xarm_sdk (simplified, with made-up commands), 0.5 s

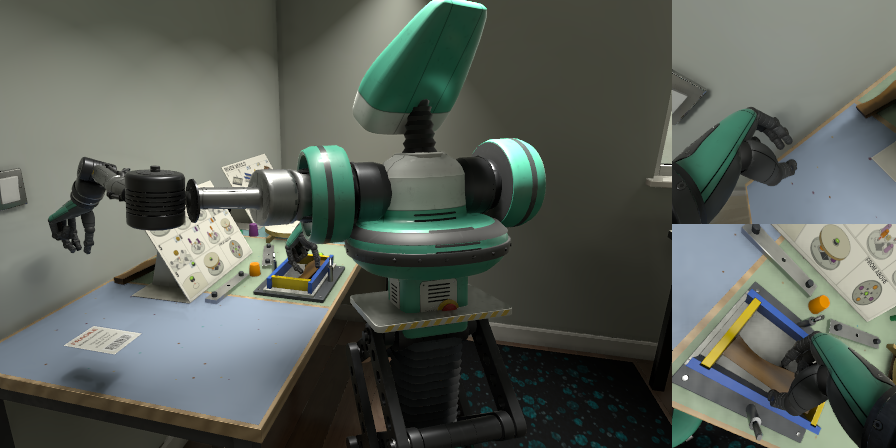R 395 183 47, -19 -36 -91, 44 80 -41, 26, tips 16 19 124, 15 75 125, 6 44 65, -10 42 58, -22 41 52. L 347 750 172, 0 1 -100, -57 -82 -1, 22, tips 15 -28 125, 23 -66 126, 6 -66 125, -10 -40 66, -21 -39 60. Base. Camera -813 402 546, 93 -23 -29, -24 -97 0
right.set_servo_cartesian([394.8, 182.7, 47.0, -156.0, 0.4, 151.3])
right.set_gripper_position(227)
right.move_thumb(16.4, 18.5, 124.3)
right.move_index(15.4, 74.6, 125.1)
right.move_middle(6.3, 43.7, 65.4)
right.move_ring(-9.8, 42.3, 57.8)
right.move_little(-22.1, 41.1, 52.3)
left.set_servo_cartesian([346.7, 749.5, 172.1, -179.6, 0.3, -34.8])
left.set_gripper_position(197)
left.move_thumb(14.8, -28.4, 124.5)
left.move_index(23.4, -65.6, 125.6)
left.move_middle(6.4, -65.6, 125.0)
left.move_ring(-9.6, -40.3, 66.1)
left.move_little(-21.0, -38.7, 59.7)
base.move(0.0, 0.0, 0.0)

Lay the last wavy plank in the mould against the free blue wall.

right.set_servo_cartesian([394.4, 182.1, 52.2, -154.4, 0.3, 151.3])
right.set_gripper_position(235)
right.move_thumb(15.5, 18.0, 124.3)
right.move_index(15.5, 75.0, 125.1)
right.move_middle(6.3, 43.7, 67.8)
right.move_ring(-9.8, 41.8, 60.1)
right.move_little(-21.3, 40.2, 55.0)
left.set_gripper_position(201)
left.move_thumb(14.8, -28.5, 124.5)
left.move_index(23.3, -65.6, 125.7)
left.move_middle(6.4, -65.7, 124.9)
left.move_ring(-9.7, -40.2, 65.4)
left.move_little(-20.7, -38.6, 59.7)
